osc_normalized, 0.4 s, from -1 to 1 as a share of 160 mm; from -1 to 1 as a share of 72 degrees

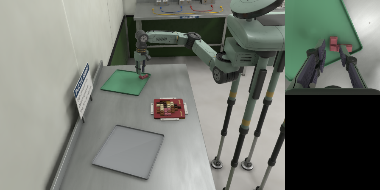R 726 -213 914, 7 -2 -100, -72 -69 -4, 29. Base. Camera 621 1196 1712, 6 -81 -58, -100 -4 -5

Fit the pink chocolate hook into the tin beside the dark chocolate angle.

[0.031, -0.051, -0.053, 0.021, 0.046, -0.018, 0.51, 0.000, 0.000, 0.000]
